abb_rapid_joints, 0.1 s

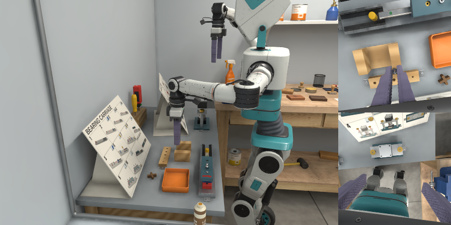R joints 140 20 -92 97 -41 98 -99, 302 -38 387, 0 0 -100, 0 -100 0, 128. L joints 36 90 -38 112 -91 89 35, 356 456 94, 0 1 -100, -22 97 0, 12. Torso joints 385. Base. Camera -16 1461 623, 35 -87 -34, -93 -37 -2
T_ROB_R: MoveAbsJ [140.2,19.7,-91.8,97.5,-40.8,98.1,-99.3], vmax, fine, tool0;
T_ROB_R: g_MoveTo 128.0;
T_ROB_L: MoveAbsJ [36.4,90.0,-37.6,112.5,-90.8,88.8,35.3], vmax, fine, tool0;
T_ROB_L: g_MoveTo 11.7;
Set_torso [384.7];
Set_base [0.0,0.0,0.0];

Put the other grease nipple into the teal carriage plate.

T_ROB_L: MoveAbsJ [34.7,96.4,-39.4,115.1,-87.5,83.7,53.0], vmax, fine, tool0;
T_ROB_L: g_MoveTo 0.3;
